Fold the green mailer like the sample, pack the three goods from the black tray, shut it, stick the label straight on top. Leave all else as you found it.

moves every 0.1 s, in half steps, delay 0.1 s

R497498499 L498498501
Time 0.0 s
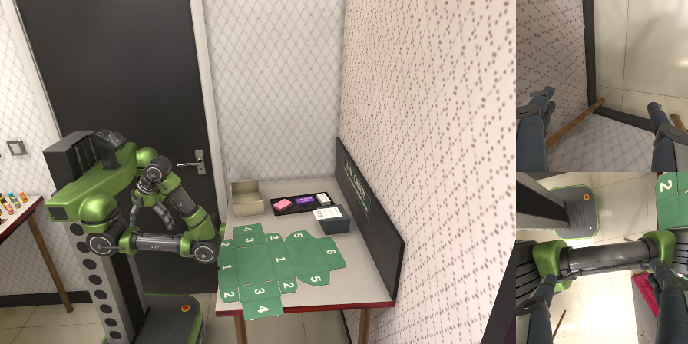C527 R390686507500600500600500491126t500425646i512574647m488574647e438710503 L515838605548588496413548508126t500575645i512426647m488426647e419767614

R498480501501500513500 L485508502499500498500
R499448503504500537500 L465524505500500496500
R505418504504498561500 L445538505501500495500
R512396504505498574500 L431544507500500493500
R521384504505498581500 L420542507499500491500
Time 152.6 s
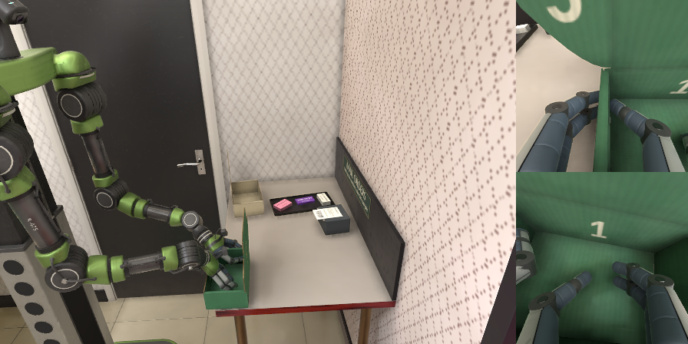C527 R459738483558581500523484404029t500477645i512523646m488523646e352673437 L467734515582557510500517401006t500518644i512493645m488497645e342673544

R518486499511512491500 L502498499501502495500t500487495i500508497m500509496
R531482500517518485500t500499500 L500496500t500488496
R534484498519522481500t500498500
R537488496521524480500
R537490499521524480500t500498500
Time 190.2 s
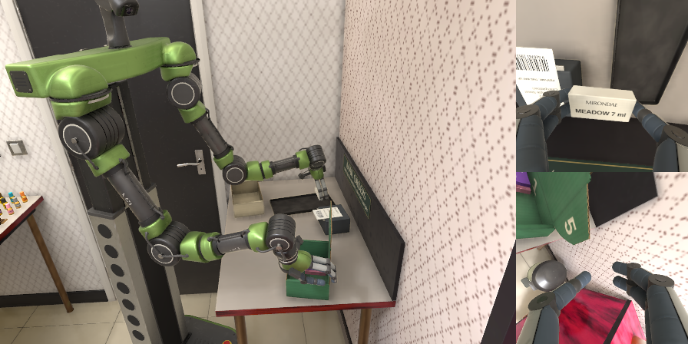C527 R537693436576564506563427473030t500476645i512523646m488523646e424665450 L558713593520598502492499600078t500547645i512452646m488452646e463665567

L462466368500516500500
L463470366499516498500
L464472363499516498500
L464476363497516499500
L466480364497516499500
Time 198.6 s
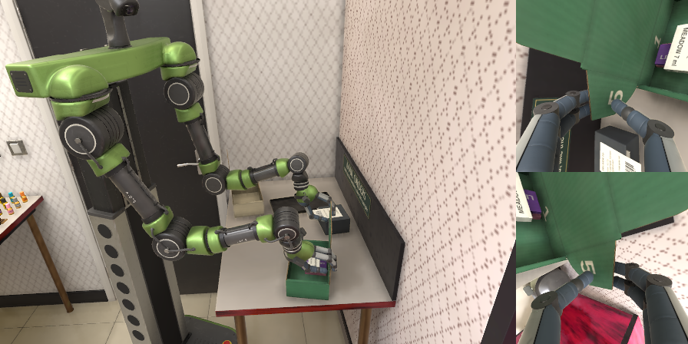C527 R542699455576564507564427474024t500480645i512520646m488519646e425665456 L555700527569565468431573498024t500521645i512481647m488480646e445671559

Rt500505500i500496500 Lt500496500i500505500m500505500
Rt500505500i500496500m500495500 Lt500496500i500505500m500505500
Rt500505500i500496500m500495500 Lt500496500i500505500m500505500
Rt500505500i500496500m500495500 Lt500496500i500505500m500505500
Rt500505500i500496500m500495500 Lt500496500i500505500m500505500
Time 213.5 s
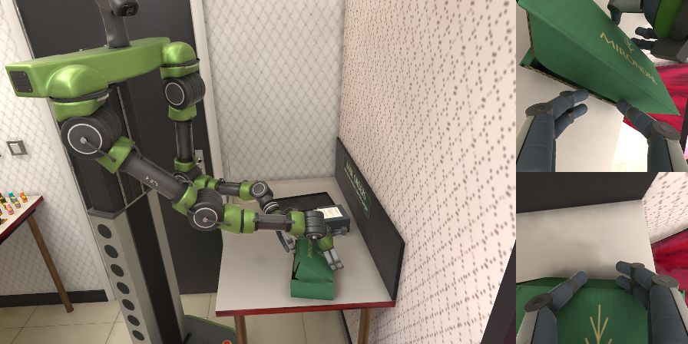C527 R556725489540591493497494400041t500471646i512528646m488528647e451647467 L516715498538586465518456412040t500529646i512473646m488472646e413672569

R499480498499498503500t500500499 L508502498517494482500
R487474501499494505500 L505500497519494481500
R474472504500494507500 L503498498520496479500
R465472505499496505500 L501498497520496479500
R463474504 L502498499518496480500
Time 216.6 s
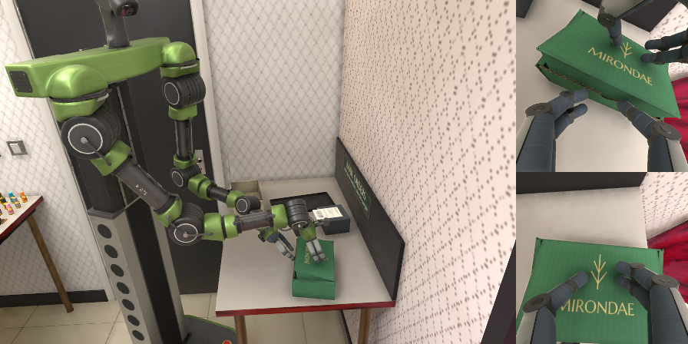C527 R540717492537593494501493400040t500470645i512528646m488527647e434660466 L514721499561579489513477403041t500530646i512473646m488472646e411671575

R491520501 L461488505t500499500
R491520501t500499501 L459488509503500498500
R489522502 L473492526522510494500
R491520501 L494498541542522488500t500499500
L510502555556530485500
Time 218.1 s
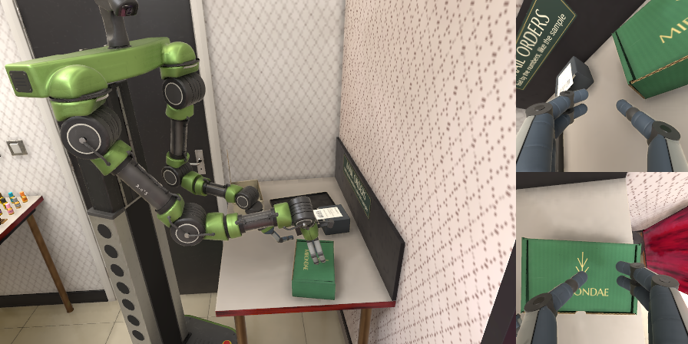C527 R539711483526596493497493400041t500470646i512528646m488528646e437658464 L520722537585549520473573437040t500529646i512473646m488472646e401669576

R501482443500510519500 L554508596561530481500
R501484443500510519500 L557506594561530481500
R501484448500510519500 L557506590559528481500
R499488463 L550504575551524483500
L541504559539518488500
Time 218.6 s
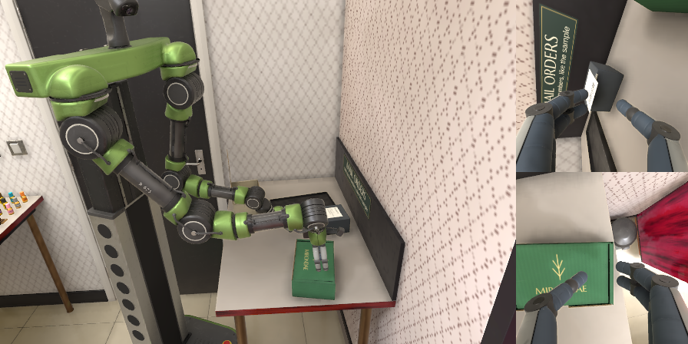C527 R539708470511599492490493401041t500471646i512528646m488528646e444653459 L533723558595527516476595482040t500529646i512473646m488472646e402670568

L525500537524510493500
hold
hold
R497498499 L497498499502500499500
L499498498
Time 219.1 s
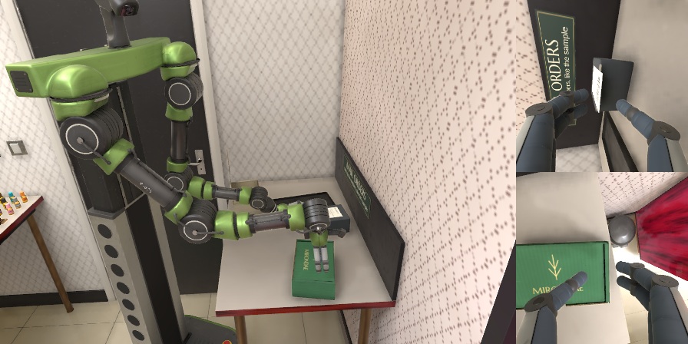C527 R539708469509599491490492401041t500471646i512528646m488528646e446652458 L538724564597521513479598497040t500529646i512473646m488472646e404671565

hold
hold
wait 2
L499496498
hold
hold
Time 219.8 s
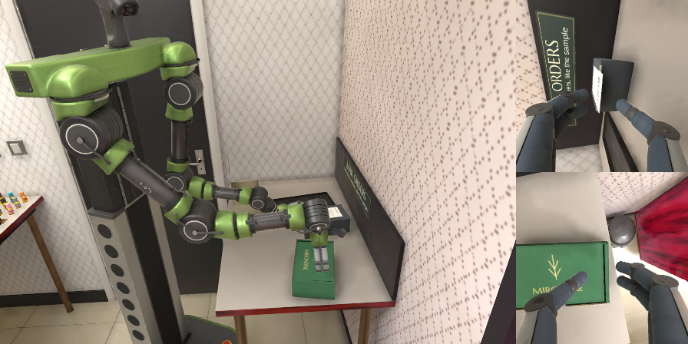C527 R539707469509599491490492401041t500471646i512528646m488528646e446652458 L538724564597521513479598498040t500529646i512473646m488472646e405671565

hold
L510500501t500496500i500504500m500503500
L523500503t500495500m500504500
L531502505t500495500i500505500
L534504505t500495500i500505500m500504500
L535502504t500495500i500504500m500504500
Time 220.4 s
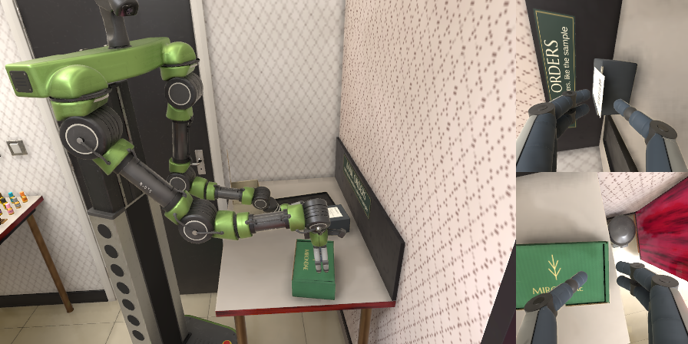C527 R539708469510599491490492401041t500471646i512528646m488528646e446652458 L541724564597521513479598498032t500525645i512476646m488475646e408672565

L531502505t500495500i500504500m500504500
L521498504t500495500i500504500m500504500
Lt500495500i500504500m500504500
Lt500495500i500504500m500504500
Lt500495500i500504500m500504500
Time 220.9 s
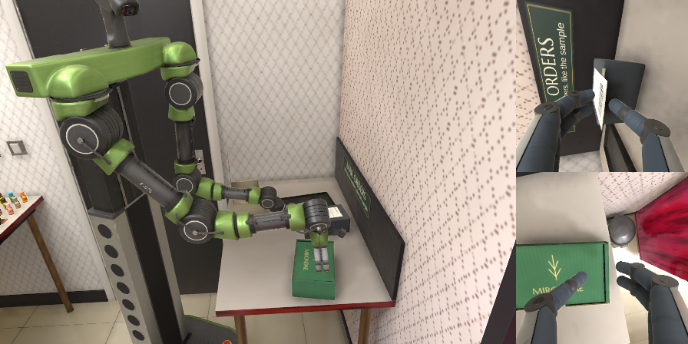C527 R539708469509599491490492401041t500471646i512528646m488528646e446652458 L548724565597521513479598498019t500518645i512482646m488481646e414672564

Lt500495500i500504500m500504500
Lt500495500i500505500m500504500
Lt500495500i500505500m500504500
Lt500495500i500505500m500504500
Lt500495500i500505500m500504500
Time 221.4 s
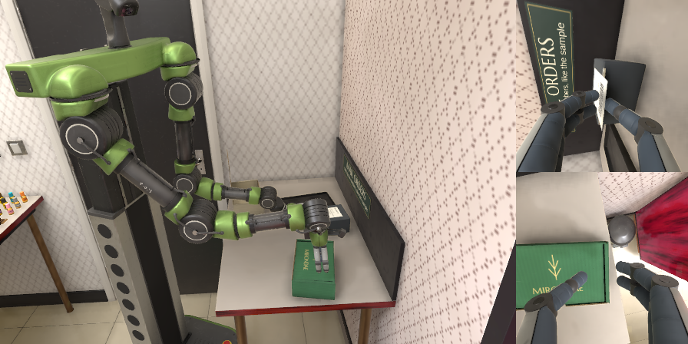C527 R539708469509599491490492401041t500471646i512528646m488528646e446652458 L548724565597521513479598498006t500510646i512488646m488486646e414672564

Li500505500m500504500
L497488499i500502500m500504500
L497476499t500499500i500500499m500504501
L497462499m500504500
L495454499t500498499i500502499m500501500
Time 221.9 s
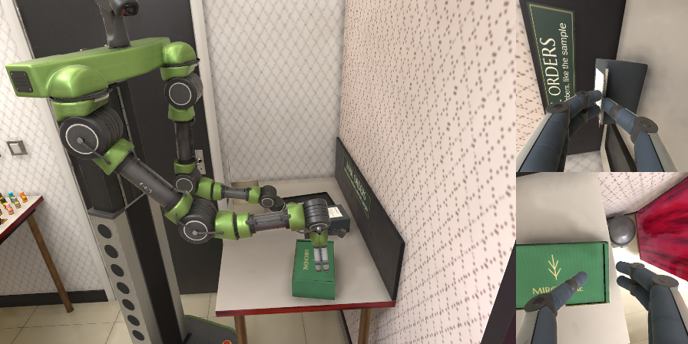C527 R539708469509599491490492401041t500471646i512528646m488528646e446652458 L548723565597521513479598498000t500507646i512491647m488491647e413672564

L492444498t500493497i500506499m500503498
L487438498t500488494i500509497m500507496
L485434498t500486493i500511496m500509495
L486438497
L492456498m500509496
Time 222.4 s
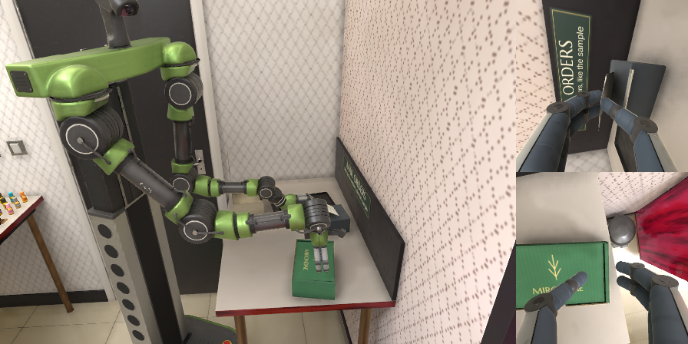C527 R539708469509599491490492401041t500471646i512528646m488528646e446652458 L546711565597521513479598498000t500506645i512492647m488493646e410672564

hold
L497492499
Lt500488494
hold
Rt500505499i500496500m500496500 L497498495
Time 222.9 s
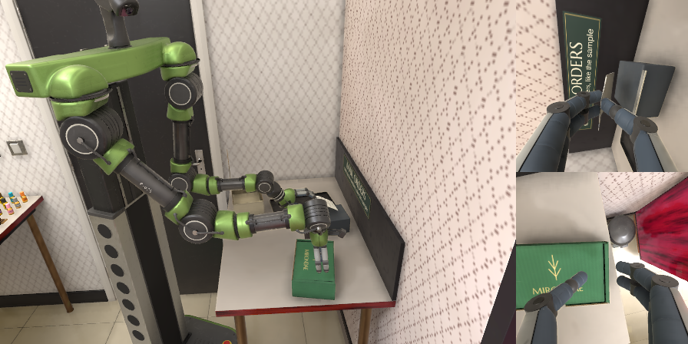C527 R539708469509599491490492401041t500471646i512528646m488528646e446652458 L545705565597521513479598498000t500505645i512493646m488493646e409672564

Ri500495500m500495500 L491498466500504500500
Rt500502499i500499500m500499500 L483498433500510500500
Rt500506498i500496499m500496499 L475500410500514500500
Rt500501500i500499500m500498500 L475500401499514498500
Rt500506499i500495499m500495499 L475498401499514498500i500511495m500508497
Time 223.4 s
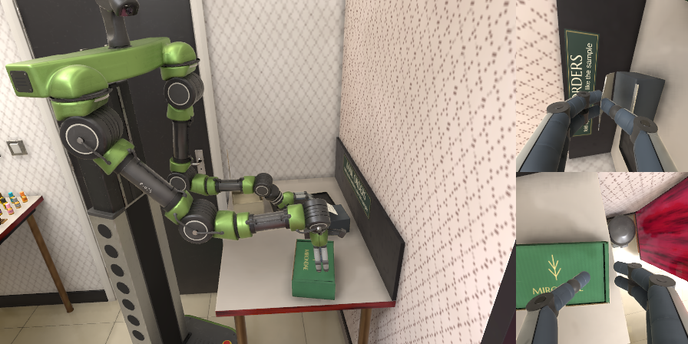C527 R539708469509599491490492401033t500475645i512524646m488525646e446652458 L543706555597521509479598499000t500505645i512493646m488493646e407671566

Rt500511497i500491498m500491498 L475498401500514500500
Rt500501500i500498500m500499500 L475498401500514500500
Rt500495502i500503501m500503501 L475498401500516500500
L476500402500516500500
L476500402500516500500
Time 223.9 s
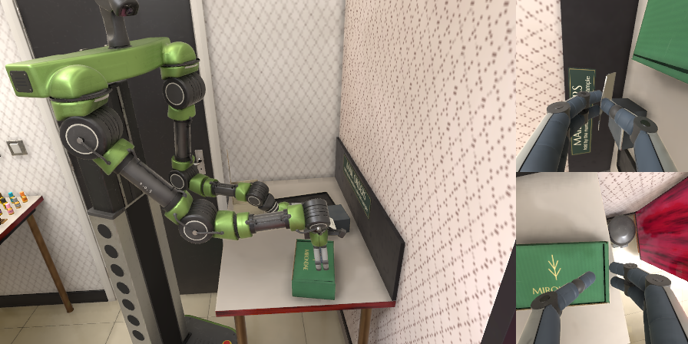C527 R539708469509599491490492401023t500480644i512519646m488520646e446652458 L538706533598521499479598501000t500505645i512493646m488492646e409671571

L475498401500514500500
L475500401500514500500
L475498401500514500500
L476498402498516501500
L477500409498514501500
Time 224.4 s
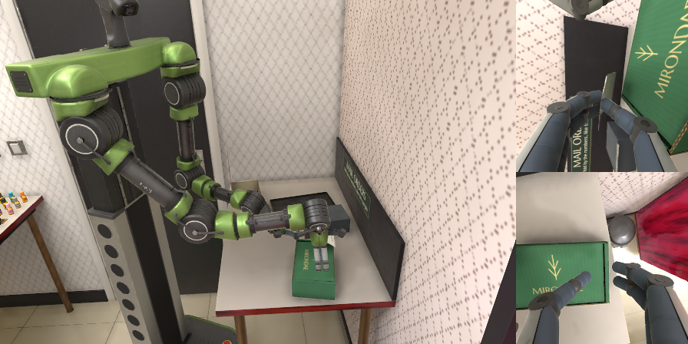C527 R539708469509599491490492401030t500476646i512523646m488523646e446652458 L533706510597521488480598503000t500505645i512493646m488492646e416672571

L479502419500512500500
L484512447501508502500
L489522474500506504500
L492532495501502506500
L492532502501502506500
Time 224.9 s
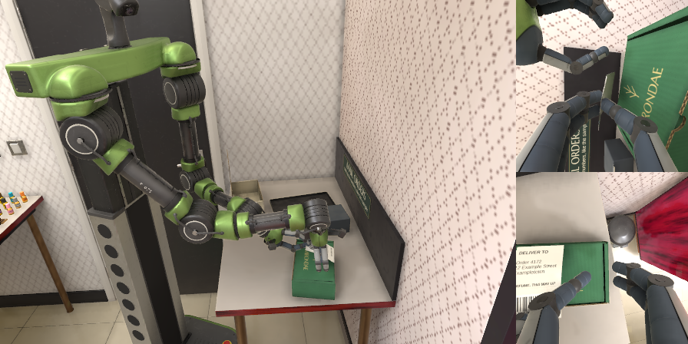C527 R539708469509599491490492401030t500476646i512523646m488523646e446652458 L529708495596522481478598505000t500505645i512493646m488492646e421673568

L490528503501500509500i500512495
L488524503501500509500
L485520502502500511500
L485518502502500508500
L489512502501500506500
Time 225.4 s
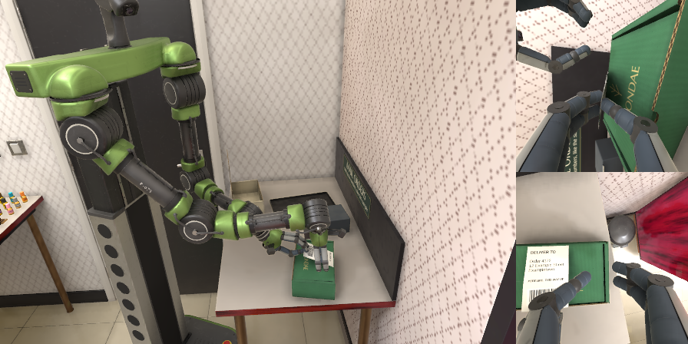C527 R539708469509599491490492401030t500476646i512523646m488523646e446652458 L527714495594528481472596506000t500505645i512493646m488492646e421673568

hold
L496500500
hold
hold
hold
R505502523 Lt500491496i500509496m500506498
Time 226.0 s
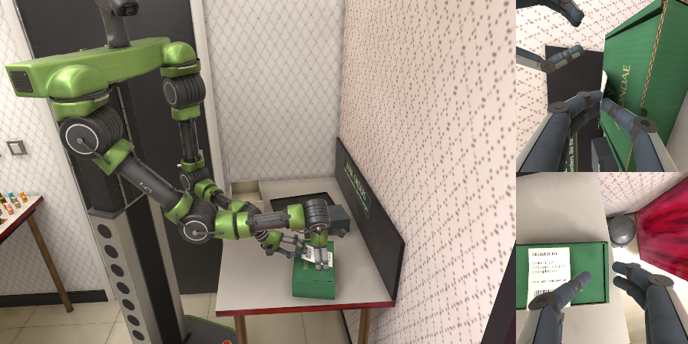C527 R539708469509599491490492401030t500476646i512523646m488523646e446652458 L526716496593531481470595506000t500505645i512493646m488492646e421673568

R512506547 L496498500t500497499i500503499m500502500
R517508562 Lt500501500i500499500m500499500
R519508566 L494498501t500502500i500498500m500498500
R519508566 L494498501t500503500i500496500m500497500
R519508566 L492498502t500504500i500495500m500495500
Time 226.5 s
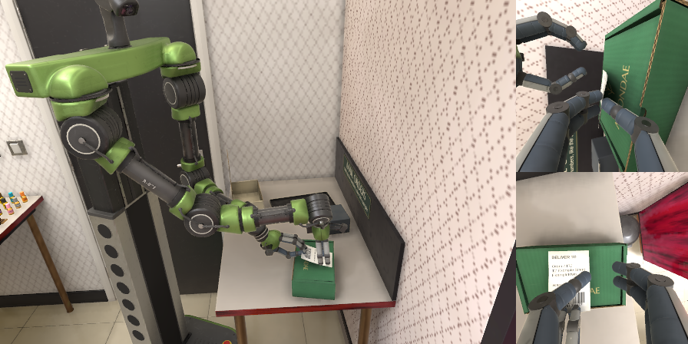C527 R543709480509599491490492401030t500476646i512523646m488523646e449649462 L525716496593531481470595506000t500507646i512492646m488491647e420673568

R517510562 L493498500t500513500i500491500m500491500
R515512559 L493498500t500514499i500492500m500493500
R507522542 L493498500t500513499
R501530525 L494498501t500508499
R496524509
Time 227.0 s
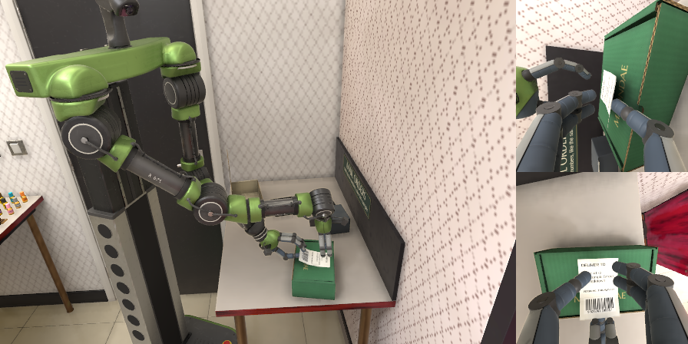C527 R546713492509599491490492401030t500476646i512523646m488523646e454644468 L524716496593531481470595506023t500522645i512483646m488483647e420673569

hold
Lt500499500
Lt500498501
R497498499 Lt500497501
Lt500496501
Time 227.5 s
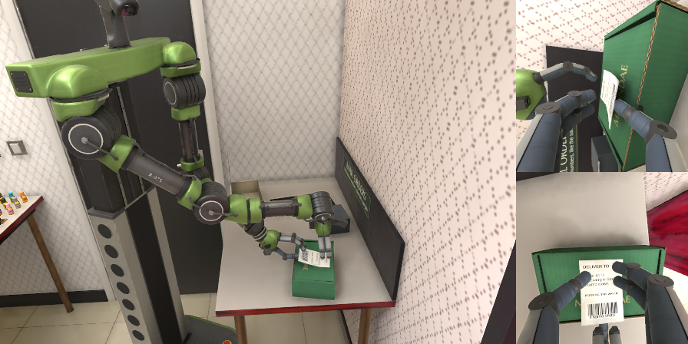C527 R546716493509599491490492401030t500476646i512523646m488523646e455643469 L524716496593531481470595506025t500524645i512482646m488482647e420673569

Lt500496500
R497500499 Lt500496500
R493510500
R491520501
R491526501 Lt500499500
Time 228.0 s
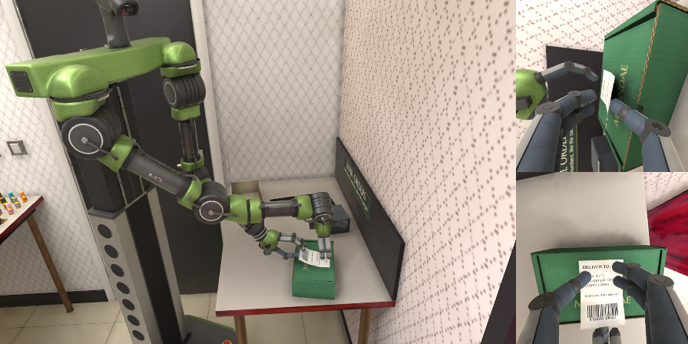C527 R546717493509599491490492401030t500476646i512523646m488523646e455643469 L524716496593531481470595506020t500519646i512482646m488482647e420673569

R493526500
R496524500
R497524499
R496520498
hold
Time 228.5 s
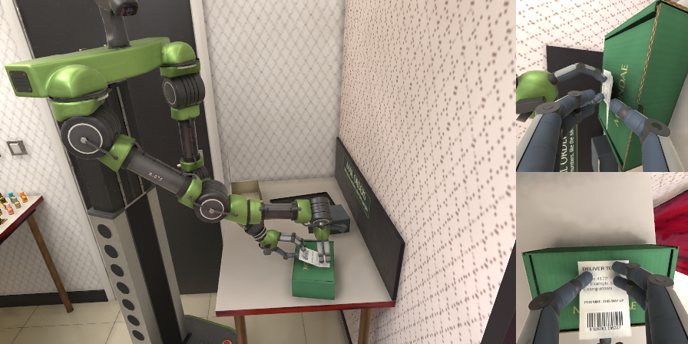C527 R546721493510599492490493401028t500478644i512523646m488523646e455642469 L524716496593531481470595506020t500519646i512482646m488482647e420673569

hold
Rt500496502 Lt500500499
Rt500495502
hold
Rt500494503
Rt500493503
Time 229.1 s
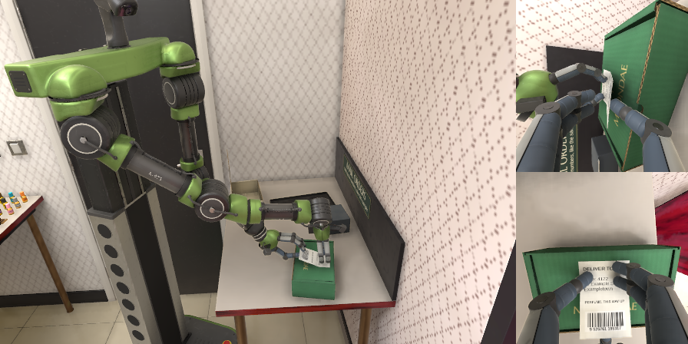C527 R546721493510599493490494401028t500479644i512523646m488523646e456641469 L524716496593531481470595506020t500519645i512482646m488482647e420673569

hold
Rt500493503
Rt500492503 L497500499t500499500
hold
Rt500492503 L496498500
Rt500491503 L493498500t500499500
L491498501
L489500502
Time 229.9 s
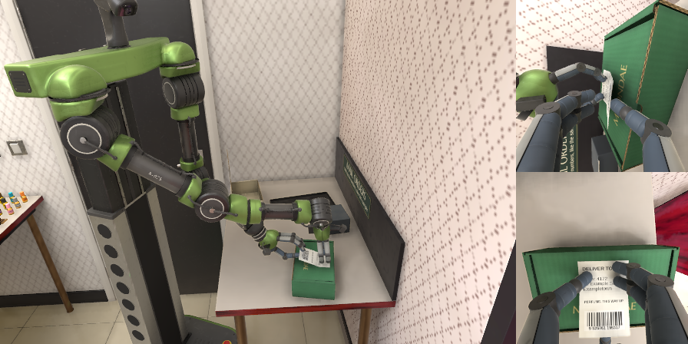C527 R546721493510599493490494401028t500478645i512523646m488523646e456641469 L523716496593531481470595506021t500520646i512482646m488482647e420673569

Rt500490503 L488498503
L485500502
Rt500490503 L483500503
L475500506
L463496516
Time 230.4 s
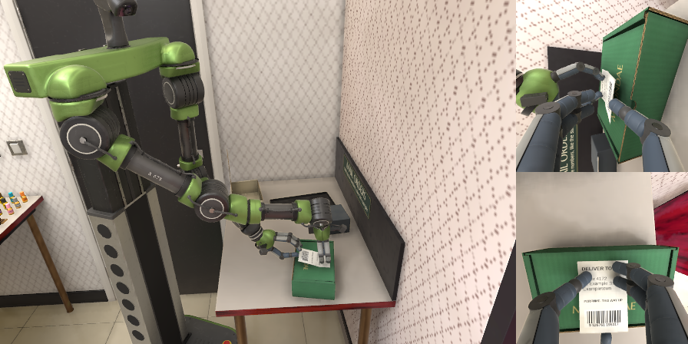C527 R546721493510599493490494401029t500477645i512523646m488523646e456641469 L520716496593531481470595506019t500519645i512482646m488482647e419673571

L454488528
Rt500490503 L461474552
L474460572
Rt500489503 L485454587
L490454583
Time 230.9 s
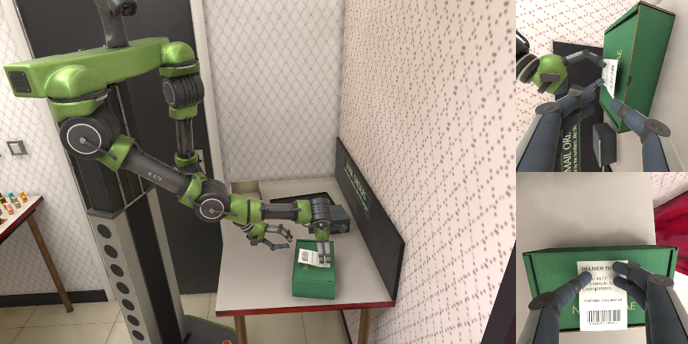C527 R546721493510599493490494401029t500477645i512523646m488523646e456641469 L512711506593531481470595506019t500519645i512482646m488482647e411670580

Rt500489504 L495468557
hold
hold
Rt500488503
hold
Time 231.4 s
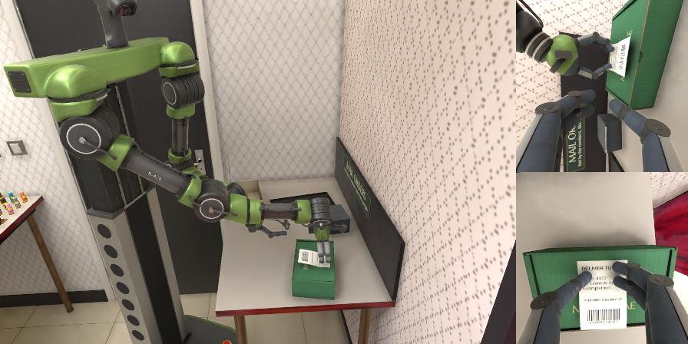C527 R546720493510599493490494401029t500477646i512523646m488523646e456641469 L511705516593531481470595506019t500519645i512482646m488482647e403668585

hold
Rt500488502
L503502501
L504504502
Rt500488502
hold
Rt500488502
hold
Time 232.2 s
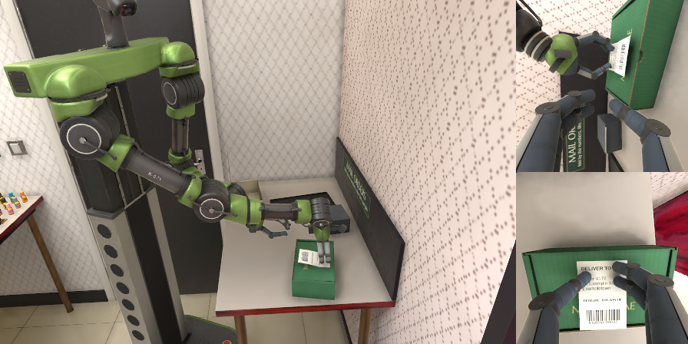C527 R546721493510599493490494401030t500476645i512523646m488523646e456641469 L512706516593531481470595506019t500519645i512482646m488482647e403668585

hold
R496510500
R496494500t500488503
R494482501
R488474503
R471472506t500502499
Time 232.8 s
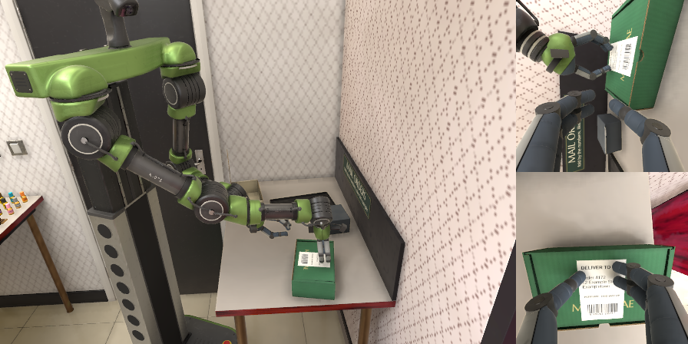C527 R546719493509599492490493401040t500466648i512523646m488523646e455643469 L512706516593531481470595506019t500519645i512482646m488482647e403668585

R449480508t500509498
R441496508t500510498
R452512506 L496498498
R471526502
R488534500
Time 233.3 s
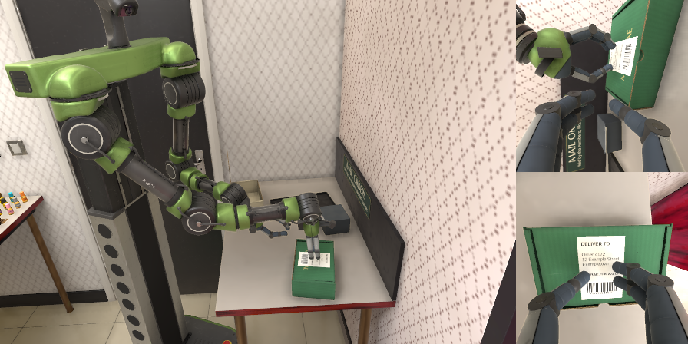C527 R536718494510599491490492401031t500475646i512523646m488523646e445652469 L512706516593531481470595506019t500519645i512482646m488482647e402668585

R496530500
hold
R496510498
hold
hold
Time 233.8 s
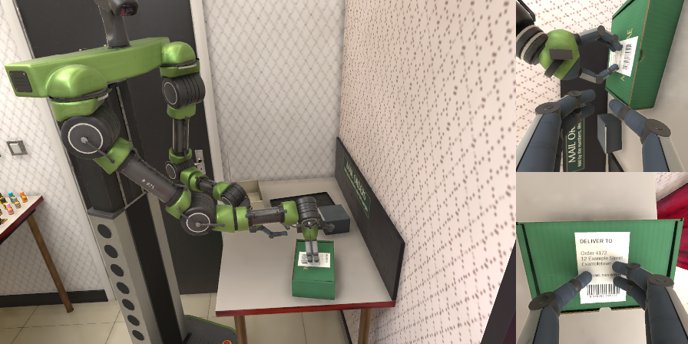C527 R536721495510599492490493401029t500477645i512523646m488523646e444653469 L512706516593531481470595506019t500519645i512482646m488482647e403668585

hold
R497502495
R495490496t500498501
R493480497t500498501
R488470500t500499500
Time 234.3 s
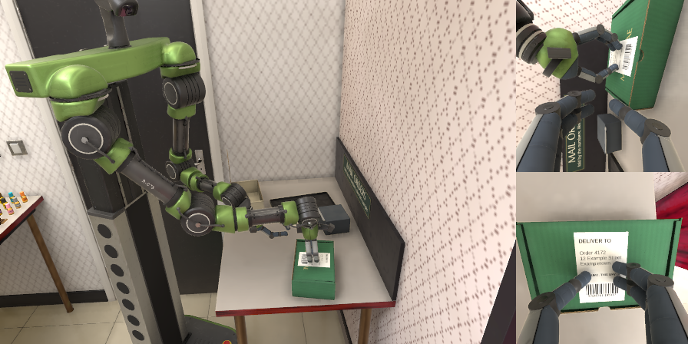C527 R536720494509599492490493401031t500476646i512523646m488523646e444653469 L512706516593531481470595506019t500519645i512482646m488482647e403668585

R474472504
R455482506t500501499
R449498508t500501500
R456512505
R473524505
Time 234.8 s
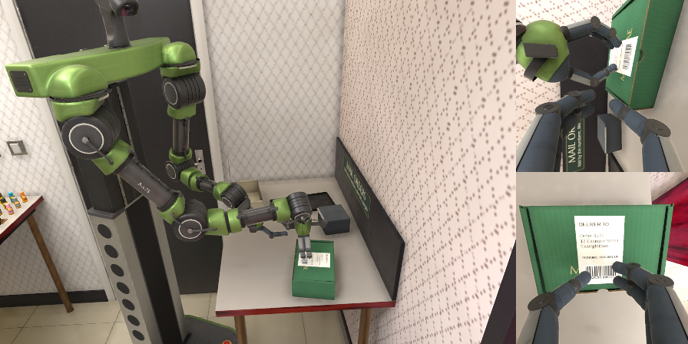C527 R528717496510599491490492401030t500476645i512523646m488523646e437658468 L512706516593531481470595506019t500519645i512482646m488482647e403668585

R487534501
R496532500
hold
R496510498
hold
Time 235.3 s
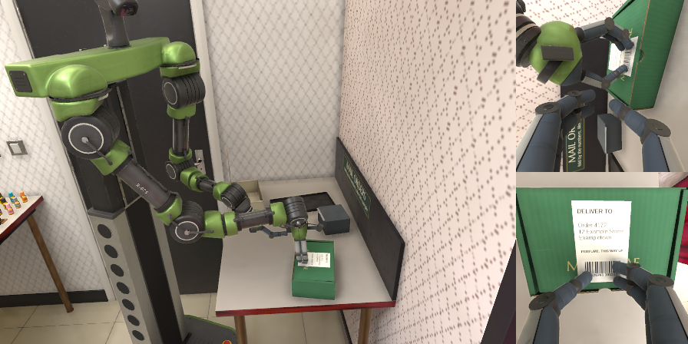C527 R526721496510599492490493401028t500478645i512523646m488523646e434659468 L512706516593531481470595506019t500519645i512482646m488482647e403668585

Rt500498501
Rt500497501
R496498498
R496480498
R497462495t500497501
R496446493t500499500
R491446473499500498500t500501500
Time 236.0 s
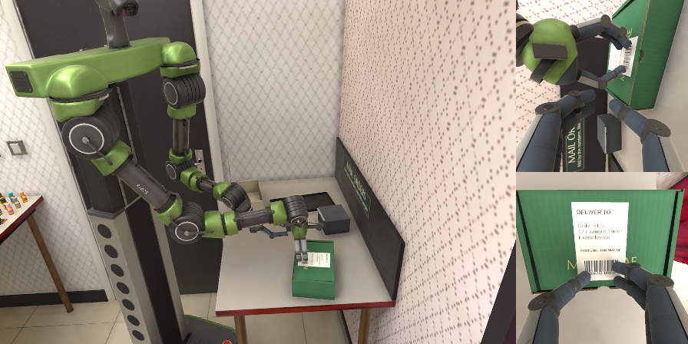C527 R526719496510599492490493401031t500475646i512523646m488523646e434660468 L512706516593531481470595506019t500519645i512482646m488482647e403668585

R487454445499500494500
R483462419498500489500
R482468405500498488500
R480470402500498488500
R480472402500498488500
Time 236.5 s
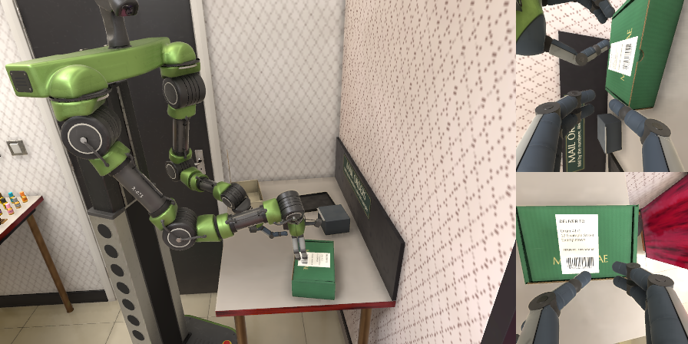C527 R524709484515598491490493401030t500476646i512523646m488523646e429663464 L512706516593531481470595506019t500519645i512482646m488482647e403668585

R480472402499498487500
R480472402497498488500
R482478424498500489500
R490486457
hold
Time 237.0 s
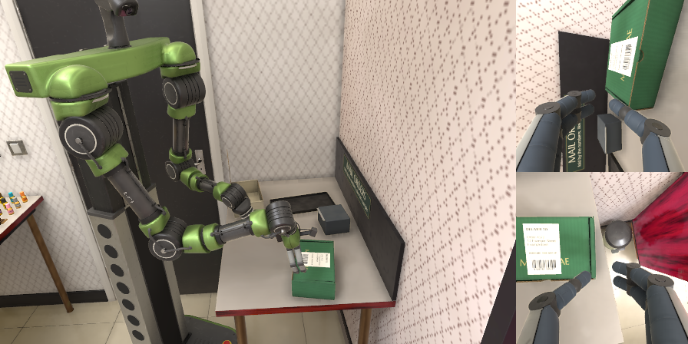C527 R521703463524597491490493401030t500476646i512523646m488523646e421666457 L512706516593531481470595506019t500519645i512482646m488482647e403668585

hold
hold
R494498501t500499500i500501500m500501500 L498496504t500501500i500499500m500499500
R473486498t500492500i500508500m500508500 L500480519t500510500i500491500m500491500
R450474495 L500460538t500513500i500488500m500487500
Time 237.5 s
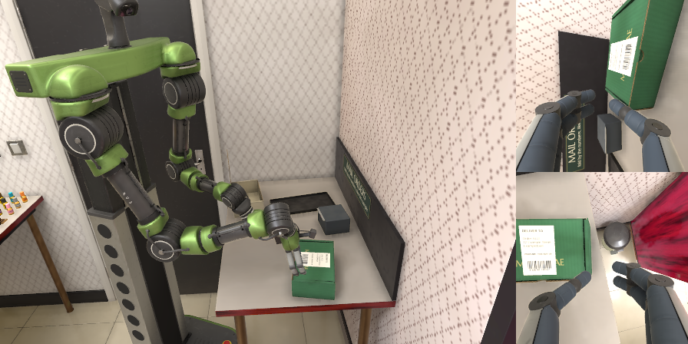C527 R520702461525596491490493401030t500476646i512523646m488523646e421667456 L512706516593531481470595506020t500519645i512482646m488482647e403668585

R435464493m500506500 L501446551i500489500m500489500
R430462493 L501442556
R430462493 L502444557
R435466493 L503448552
R455476495 L503464536
